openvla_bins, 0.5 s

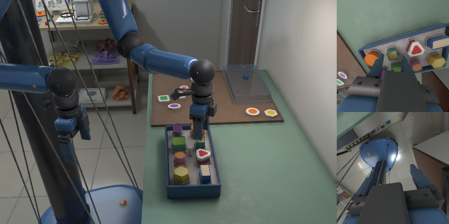R -271 104 977, 3 83 56, -23 55 -80, 94. L 111 64 1101, 4 83 56, -42 52 -74, 50. Base. Camera 793, -3 -83 -56

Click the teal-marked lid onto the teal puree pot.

128 128 128 128 128 128 255 131 79 212 127 112 118 135 128 128 128
